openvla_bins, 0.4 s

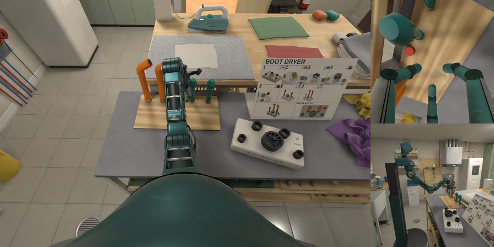R -23 -130 790, 3 50 87, -15 86 -49, 51, tips 0 -34 153, 29 17 152, -29 17 152. Base. Camera 1521, 0 -55 -84

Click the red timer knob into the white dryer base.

128 147 156 128 128 128 88 128 128 128 128 128 128 128 128 128 128 128 128
